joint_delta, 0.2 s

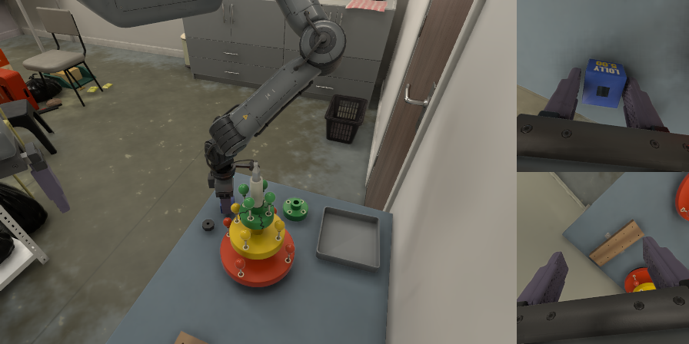R joints -28 129 11 126 -52 15 144, 376 -380 1149, 0 0 -100, 0 100 0, 94. L joints 55 3 -126 89 -51 -34 50, 208 11 768, 0 0 -100, 82 -58 0, 53. Torso joints 574. Base. Camera 744 -276 1429, -59 45 -67, 61 79 -1

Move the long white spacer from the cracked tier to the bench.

L510506510524480495517500 B500500500
